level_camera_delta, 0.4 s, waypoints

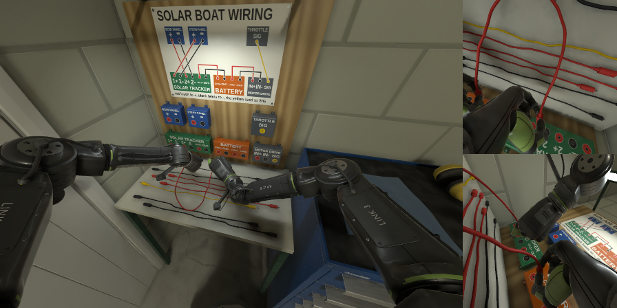R -65 490 525, -9 49 87, -69 -66 31, 2, tips 18 34 106, 19 59 108, 6 45 63, -10 43 56, -22 42 51. L -211 491 560, -41 30 86, -57 -82 1, 3, tips 18 -34 106, 18 -58 108, 6 -45 62, -10 -43 56, -22 -42 51. Base. Head -2 39. Camera 590, 0 63 77, 100 0 0

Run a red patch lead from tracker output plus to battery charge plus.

R483512548508483505498t501508496i501492495m500500500r500500500l501499501 L521511538493516511497t500495498i501506497m500500500r500500500l500500500 B500500500 E500500
